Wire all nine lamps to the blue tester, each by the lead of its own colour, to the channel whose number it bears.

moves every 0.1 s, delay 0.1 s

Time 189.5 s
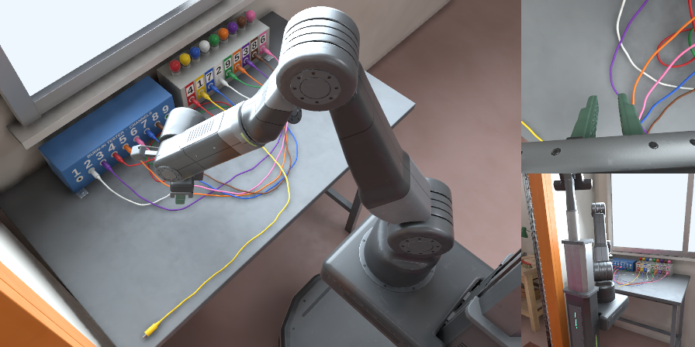C557 R456738387483599499488499599024e521609364

R493500445499485501500
R493500445500485501500
R493501446500485500500
R493501446499485500500
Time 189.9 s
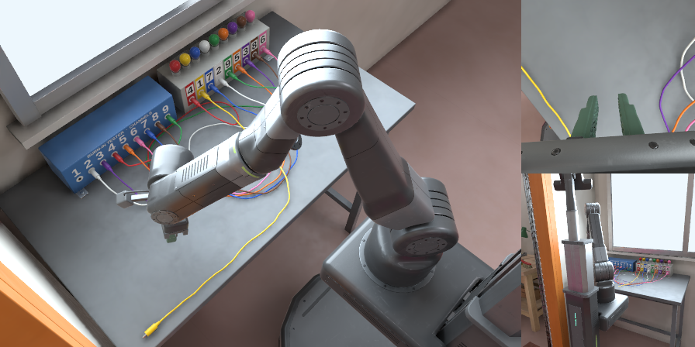C557 R453738363484599495467499594024e521609353

R493503446499485500500
R493504447499484500500
R493506449500484500500
R494508454500485500500
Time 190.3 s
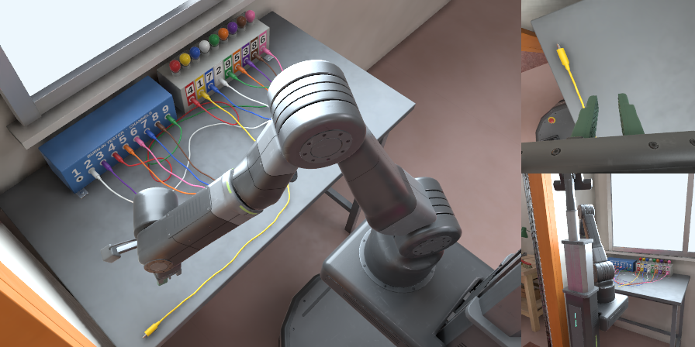C557 R449739340486599491446500584024e519611343

R495510460499486500500
R496509471499488500500
R497507480499491500500
R500504490
